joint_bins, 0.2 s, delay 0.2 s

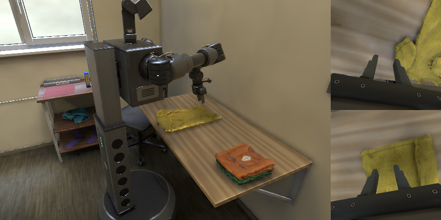R joints 94 -6 -118 83 -62 -10 5, 560 17 100, 30 1 -96, -7 -100 -3, 37. L joints 86 41 -108 135 -71 -16 -3, 353 228 95, -1 -11 -99, -8 -99 11, 37. Torso joints 718. Base. Camera -366 -1020 723, 46 76 -45, 85 -52 -1

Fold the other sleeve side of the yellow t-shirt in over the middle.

113 114 136 89 120 123 106 85 128 106 117 129 128 120 151 86 128 128 128 128
